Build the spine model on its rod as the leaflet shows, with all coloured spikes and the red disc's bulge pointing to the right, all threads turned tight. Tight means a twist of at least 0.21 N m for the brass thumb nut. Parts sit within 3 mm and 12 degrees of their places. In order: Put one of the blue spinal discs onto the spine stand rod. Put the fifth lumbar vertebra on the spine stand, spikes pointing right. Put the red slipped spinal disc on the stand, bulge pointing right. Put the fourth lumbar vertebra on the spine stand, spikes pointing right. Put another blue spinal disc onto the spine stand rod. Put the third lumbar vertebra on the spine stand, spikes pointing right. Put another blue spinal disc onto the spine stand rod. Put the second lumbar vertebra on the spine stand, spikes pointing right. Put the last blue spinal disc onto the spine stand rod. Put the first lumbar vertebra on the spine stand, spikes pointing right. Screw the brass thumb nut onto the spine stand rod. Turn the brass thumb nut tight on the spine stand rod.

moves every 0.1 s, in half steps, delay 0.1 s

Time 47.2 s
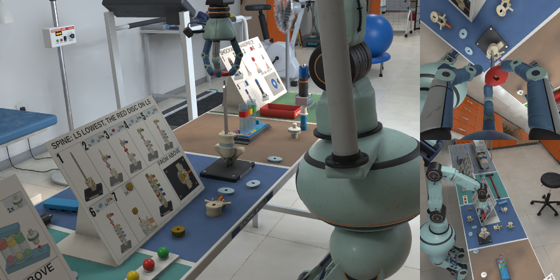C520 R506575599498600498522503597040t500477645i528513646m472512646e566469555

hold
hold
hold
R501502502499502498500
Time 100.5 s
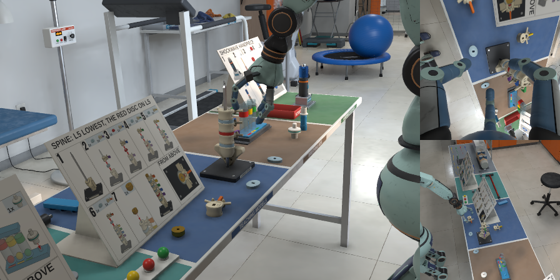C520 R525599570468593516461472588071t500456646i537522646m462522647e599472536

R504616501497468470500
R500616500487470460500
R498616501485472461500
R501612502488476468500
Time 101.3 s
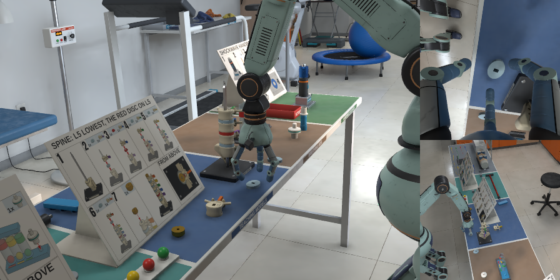C520 R527642569501600500429501570071t500456646i537522646m462522647e560499555

hold
hold
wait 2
R502502499500496500500
R502506499500488500500
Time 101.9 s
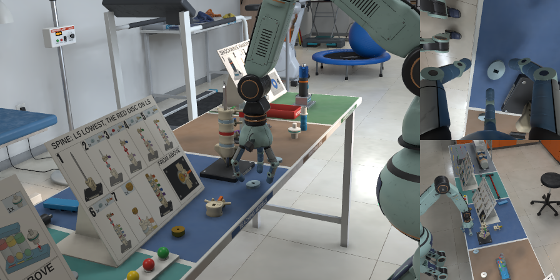C520 R527642570500600500429500570071t500456646i537522646m462522647e560500555

R504510501500482500500
R504512501500482500500
R506512500500482500500
R504510501500486500500
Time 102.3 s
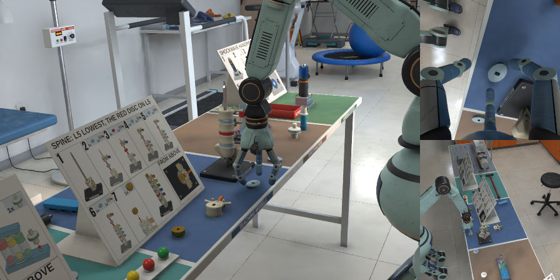C520 R528644570500600500421500561071t500456646i537522646m462522647e559501556

R502510499
R500510500
R500508500
R500508500
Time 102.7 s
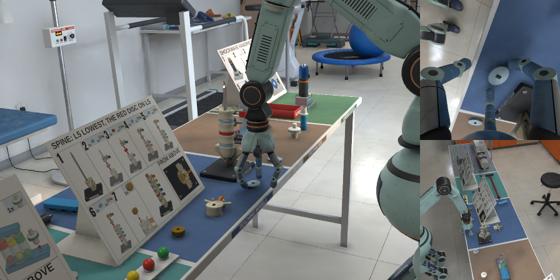C520 R528646570500600500418500557071t500456646i537522646m462522647e558502556

R500510500
R500510500
R500510500
R498510501
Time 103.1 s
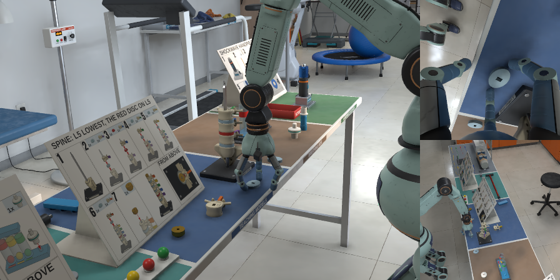C520 R528648570500600500418500557071t500456646i537522646m462522647e556504557

R500500500
hold
hold
hold
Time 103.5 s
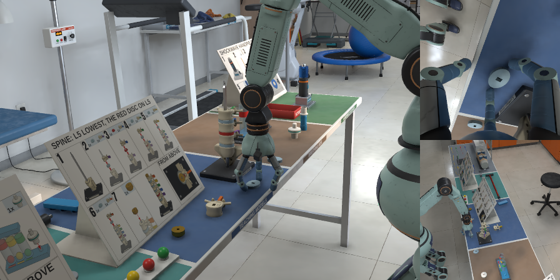C520 R528648570500600500418500557072t500456646i538522646m462522647e556504557

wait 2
R498500501t500507500i494496500m506496500
R496502501t500512500i490494500m510494500
Rt500512500i490494500m510494500
Rt500510500i490494500m510494500
Rt500502499i496498499m504498499
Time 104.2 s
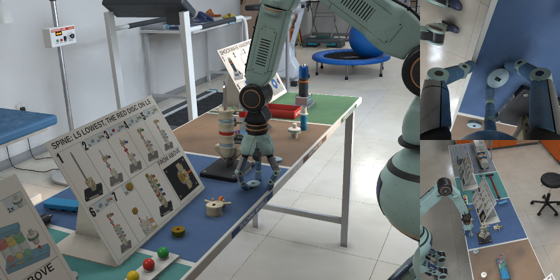C520 R528648570500600500418500557053t500466646i530518646m469518647e556504557

Rt500503498i493496497m508496497
Ri493497497
hold
Rt500501500
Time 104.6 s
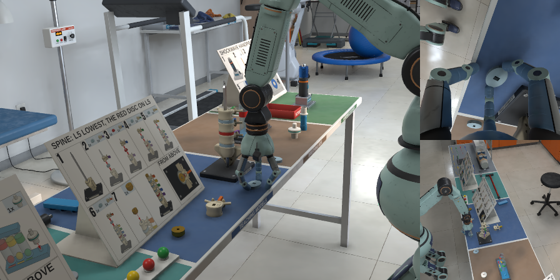C520 R528648570500600500418500557047t500471645i529515646m471515646e556504557

hold
hold
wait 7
R501478502
R501452502500502500500
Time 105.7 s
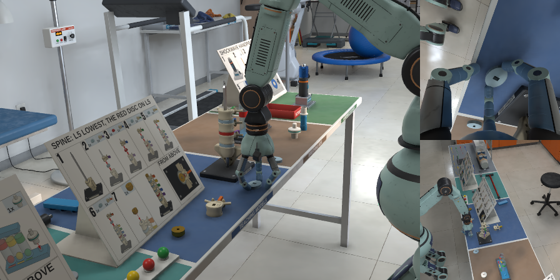C520 R528648570500600500418500557046t500472645i529514646m471514646e556504557

R497422505500516500500
R497400509500530500500
R496392514500544500500
R493390519499556498500
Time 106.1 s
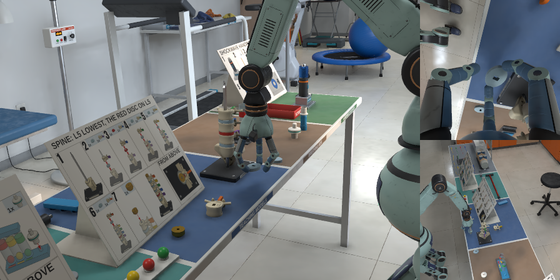C520 R527632571500600500425499566046t500472645i529514646m471514646e566493553

R491390524499566498500
R488392527499570498500
R487390531500574500500
R486392536500574500500
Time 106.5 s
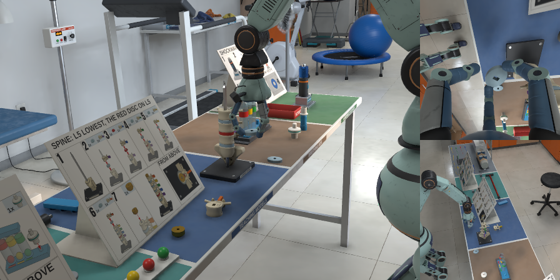C520 R525608576500600500464500593046t500472645i529514646m471514646e579483548

R485396538499572498500
R484398543499566498500
R482400548501560497500
R480406550502550499500
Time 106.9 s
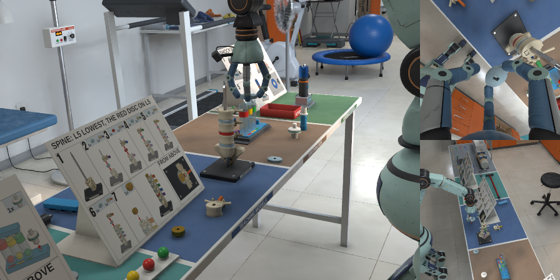C520 R523585584500600500517500599046t500472645i529514646m471514646e587478545

R483440545500532500500
R486476536500516500500
R491494519
hold
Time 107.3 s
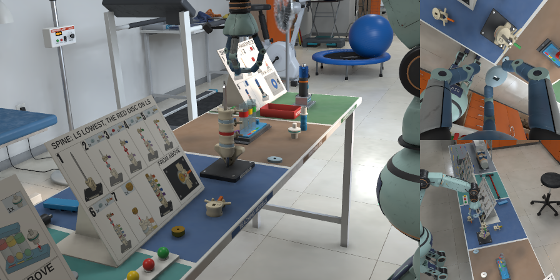C520 R519571594500600500542500591046t500472645i529514646m471514646e587479547

hold
hold
hold
hold
R481502506
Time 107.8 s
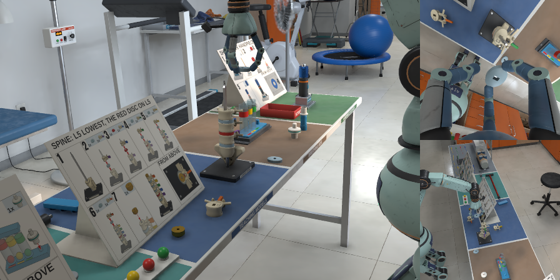C520 R519571594500600500543500590046t500472645i529514646m471514646e587479548

R462506512500498500500
R450514516
R446518515
R457522511
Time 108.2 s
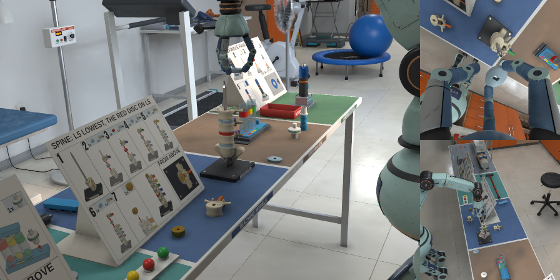C520 R512572597500600500542500591046t500472645i529514646m471514646e581482551

R475524506500500500500
R490514503
hold
hold
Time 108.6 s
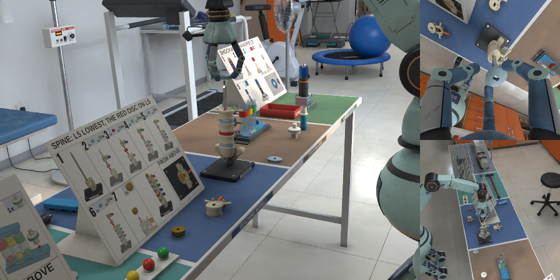C520 R505576598501600500542500591046t500472645i529514646m471514646e575487554

hold
hold
hold
R500502500
R500506500
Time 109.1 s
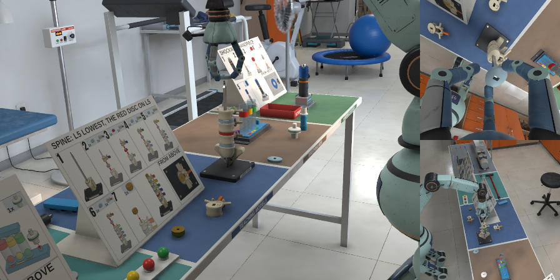C520 R505576598500600500542500591046t500472645i529514646m471514646e575487554

R500506500500498500500
R500504500
R500504500
R500504500
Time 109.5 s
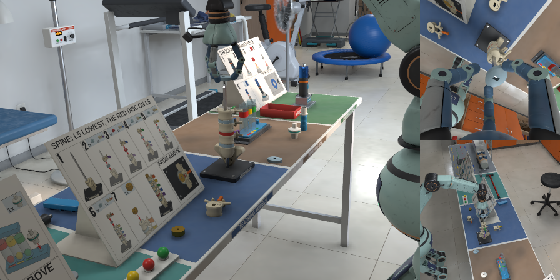C520 R506577598500600500541500591046t500472645i529514646m471514646e575487554

hold
R500502500
R500504500
R500504500
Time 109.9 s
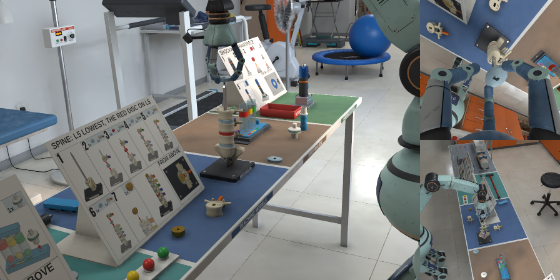C520 R505578598500600500541500591046t500472645i529514646m471514646e575487554

hold
R500502500
R500504500
R500506500
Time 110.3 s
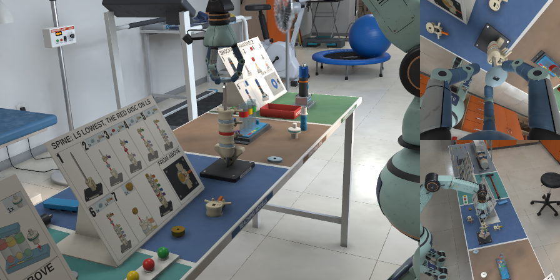C520 R505579598500600500541500591046t500472645i529514646m471514646e575487554

hold
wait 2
R500502500
R500514500
R500530500
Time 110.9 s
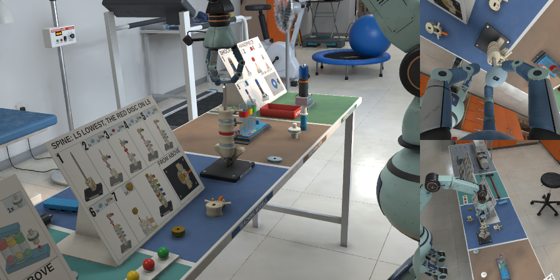C520 R505579598500600500541500591046t500472645i529514646m471514646e575487554

R500546500
R500558500
R500564500
R500562500
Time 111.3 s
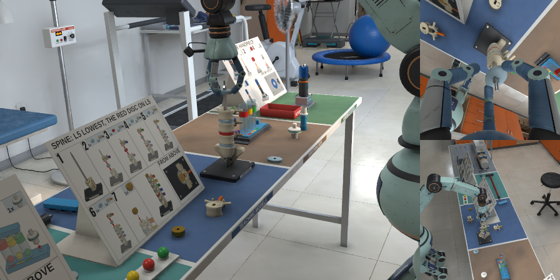C520 R506589598500600500541500591046t500472645i529514646m471514646e572490556

R500544500
R500524500
hold
hold
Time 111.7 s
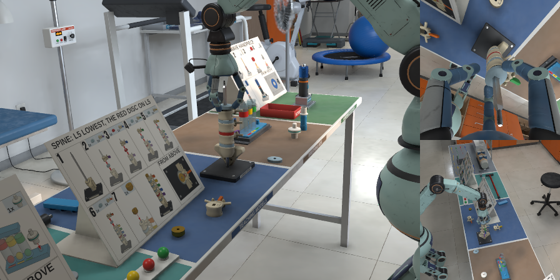C520 R506599598500600500541500591046t500472645i529514646m471514646e569493558

R500500500
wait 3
Rt500497500i496500499m504501499
Rt500492501i501503500m499504500
Rt500489502i505505501m496506501
Ri505505501m496505501
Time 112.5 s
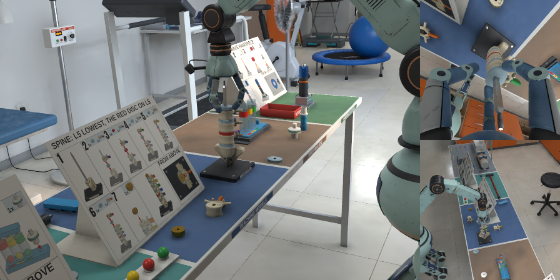C520 R506599598500600500541500591049t500469645i530515646m470515646e569493558

Rm496504501
Rm498501500
hold
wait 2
R498488494t500497500i502501500m498501500
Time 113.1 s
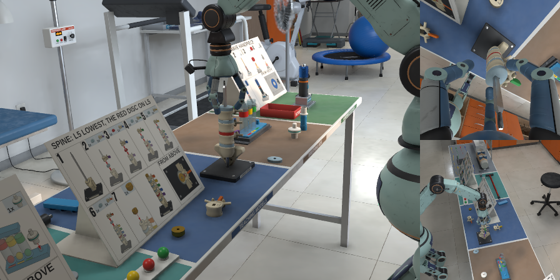C520 R506599598500600500541500591063t500461647i534520647m466520647e569493558

R494474487
R491456480
R488440474501498502500t500499500
R482426470505486509500t500501500
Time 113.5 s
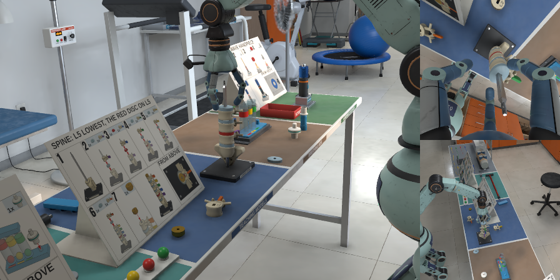C520 R505594596500600500541500591067t500458647i536520647m464520647e571491556

R477418474512474517500
R467414489522462529500
R454420508531452538500
R446448534538448540500
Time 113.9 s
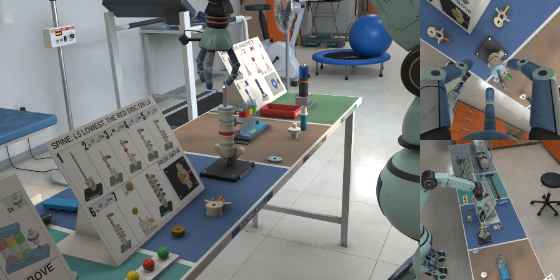C520 R499576591486599509524495597066t500459647i536521647m464521646e579483548

R442484554543448537500
R441526565544444526500
R446562563545440511500
R455590550542438495500
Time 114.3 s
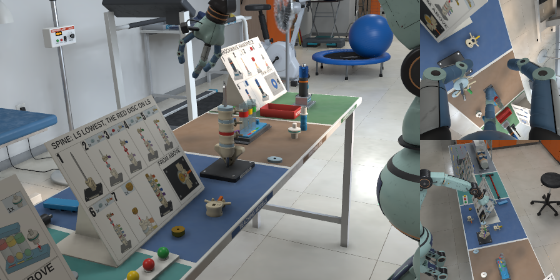C520 R485571602455586524488467594066t500459647i536521647m464521646e582481547

R463604535539436484500
R472610519530436469500
R479608507520440456500
R482600497507444448500
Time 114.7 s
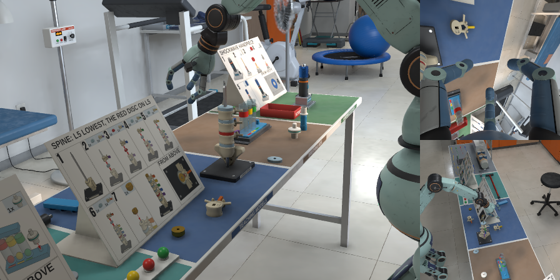C520 R477592609453585525443449565066t500459647i536521647m464521646e569492556

R486594490496448440500
R489590485489452438500
R490594480483454440500
R493598473482458449500
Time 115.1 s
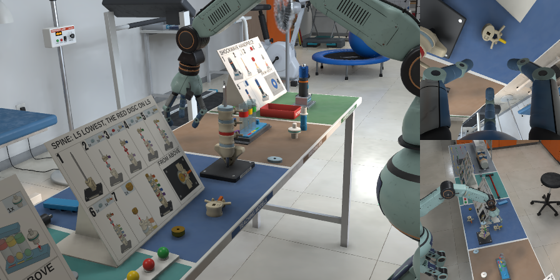C520 R475613607486598511407483533066t500459647i536521647m464521646e552513563

R495602466483462459500
R499580469488476476500
R502554479495490491500
R501524489
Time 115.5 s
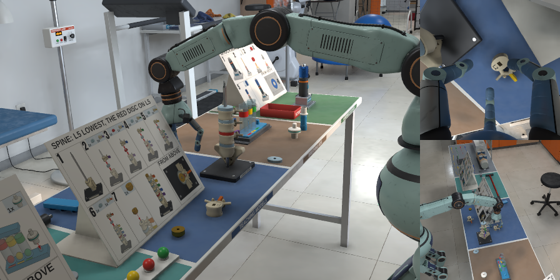C520 R475634600515599499401515507066t500459647i536521647m464521647e540544565

R501508496500500500500
R500502500
hold
hold
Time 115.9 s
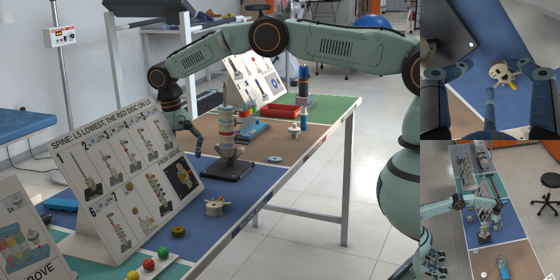C520 R475637599516599499401516506066t500459647i536521647m464521647e539546565

R500498500
hold
R500498500
hold
hold
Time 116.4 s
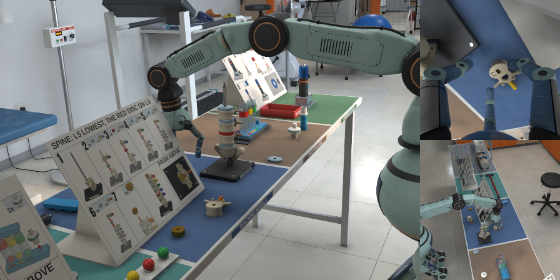C520 R475637599516599499401516506066t500459647i536521647m464521647e539545565

hold
R502506499501508510500
R503514497502518518500
R505514494502520520500
R505516494504520518500
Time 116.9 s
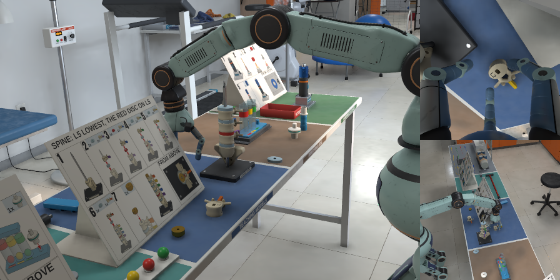C520 R475638599509600499401509512066t500459647i536521647m464521647e541540565

R503524497502512512500
R500530500
R500528500
R498516501t500506500i495497500m505497500
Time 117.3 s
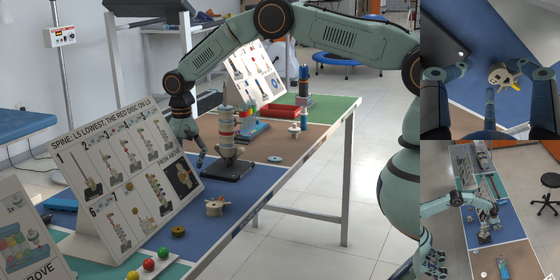C520 R475643598500600500402500521066t500459647i536521647m464521647e542536565

R500508500t500512500i490494500m510494500
Rt500512500i490494500m510494500
R500502500t500512500i489494500m510494500
R500502500t500506500i494497500m506497500
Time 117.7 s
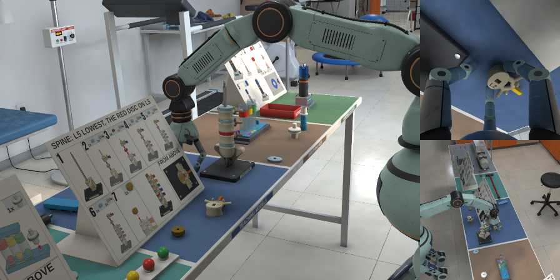C520 R475646598500600500402500521048t500470647i529516647m471516647e542537566

Ri498500500m502500500
Rt500502499i494498498m506498498
Rt500505497i490495496m510496496
Rt500507497i487494495m513494495
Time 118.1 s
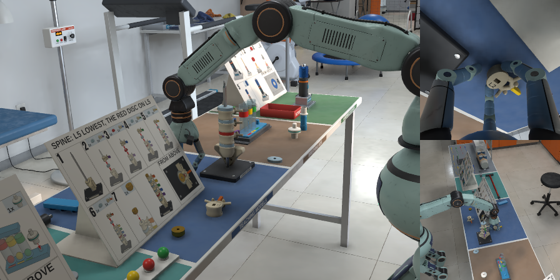C520 R475646598500600500402500521042t500476647i527515647m472514647e542537566

hold
hold
hold
hold
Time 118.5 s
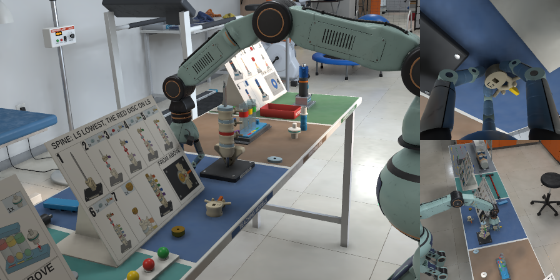C520 R475646598500600500402500521034t500482644i527511646m473510646e542537566

hold
R500502500
hold
hold
hold
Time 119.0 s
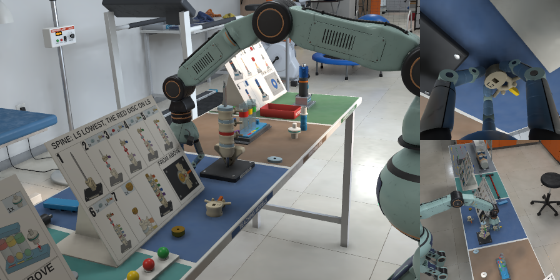C520 R475646598500600500402500521034t500483644i527511646m473510646e542538566

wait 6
R502476499
R502446499500504500500
R504410501500522500500
R506386500500542500500
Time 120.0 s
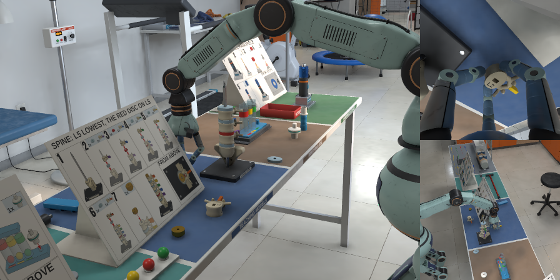C520 R475638598500600500403500525034t500483644i527511646m473510646e543533565

R511376501500560500500
R517374501499574498500
R521380500499582498500
R525386500499584498500
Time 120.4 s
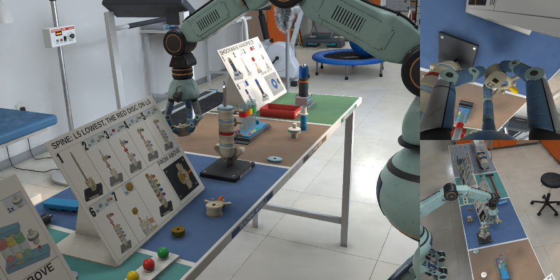C520 R478611598500600500426500567034t500483644i527511646m473510646e549517562

R532390501500584500500
R538390501500584500500
R551390501499582498500
R561394502499578498500
